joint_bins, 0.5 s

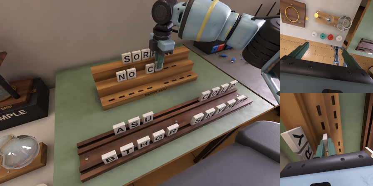R joints 125 42 -91 75 94 -94 -56, 607 -307 968, 0 0 -100, -100 1 0, 11. L joints 13 119 35 111 122 -95 35, 402 381 1117, 0 0 -100, 0 -100 0, 110. Torso joints 387. Base. Head -24 46. Camera 195 -33 1290, 63 -28 -72, -41 -91 0

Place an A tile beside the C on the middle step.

127 128 128 129 127 129 128 56 128 128 128 128 128 128 128 255 128 128 128 128 128 128
